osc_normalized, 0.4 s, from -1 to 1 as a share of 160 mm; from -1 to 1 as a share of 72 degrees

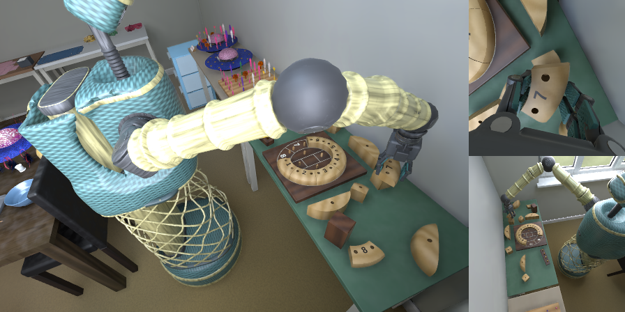R 870 -323 119, 1 -1 -100, 76 -66 1, 58. Base. Camera 334 -764 803, 1 71 -71, 97 -17 -15

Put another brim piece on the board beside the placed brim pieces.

[-0.334, 0.479, 0.043, 0.000, -0.004, 0.485, 0.11, 0.000, 0.000, 0.000]
